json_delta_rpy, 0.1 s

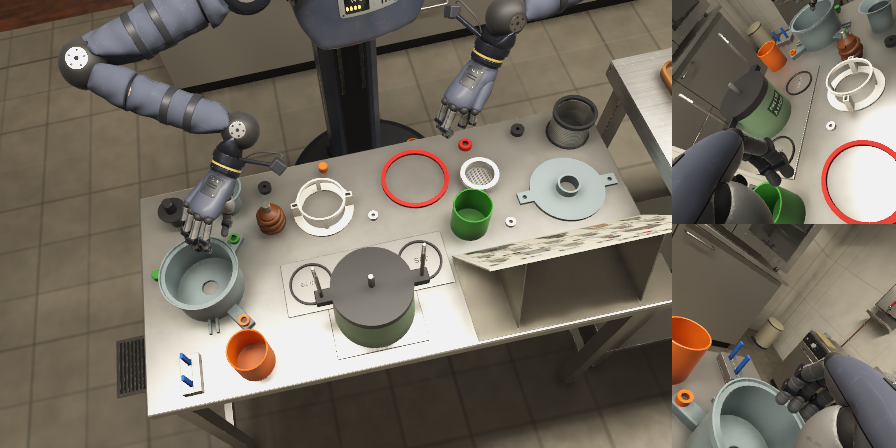R 417 -438 158, 26 -28 -92, 61 -69 38, 42, tips 15 18 124, 21 75 125, 4 75 125, -12 76 122, -27 78 109. L 360 94 207, 0 0 -100, -52 86 0, 46, tips 15 -17 124, 24 -77 125, 6 -77 125, -10 -40 66, -22 -39 59. Base. Camera 1023 -286 1178, -47 7 -88, 32 94 -9

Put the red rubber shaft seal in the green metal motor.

{"right": {"position": {"x": -1.5, "y": 4.2, "z": -10.0}, "rotation": {"roll": -0.2, "pitch": -0.4, "yaw": -1.2}}, "left": {"position": {"x": -9.0, "y": 11.1, "z": -19.2}, "rotation": {"roll": 0.0, "pitch": 0.1, "yaw": -2.8}, "grip": 0.47}}
